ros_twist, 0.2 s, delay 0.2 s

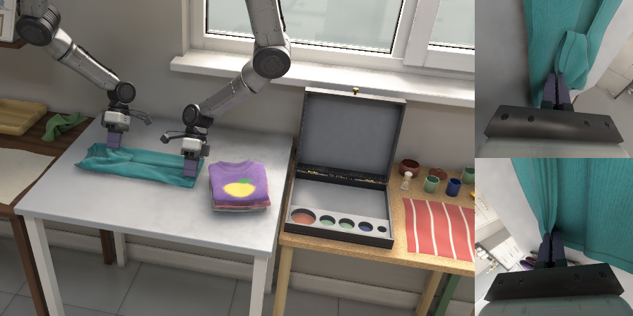R 95 -112 27, -57 1 -82, 82 -3 -57, 3. L 181 166 34, -57 1 -82, -82 3 57, 2. Base. Camera -1073 -414 895, 82 11 -56, 16 -99 4

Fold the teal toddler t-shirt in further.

right_twist: {linear: {x: 0.000, y: 0.000, z: 0.000}, angular: {x: 0.00, y: 0.00, z: 0.00}}
right_gripper: {position: 0.014}
left_twist: {linear: {x: 0.000, y: 0.000, z: 0.000}, angular: {x: 0.00, y: 0.00, z: 0.00}}
left_gripper: {position: 0.014}
cmd_vel: {linear: {x: 0.000, y: 0.000}, angular: {z: 0.00}}
